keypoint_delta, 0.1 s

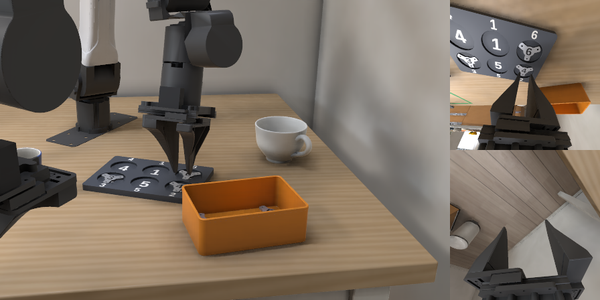R -209 236 350, 2 100 0, 46 -1 89, 75. L -54 326 772, -7 96 -27, 97 1 -24, 18. Camera 363, 1 36 93, 100 -2 0

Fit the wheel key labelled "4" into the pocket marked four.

R500500500 L492503478503502508503502508
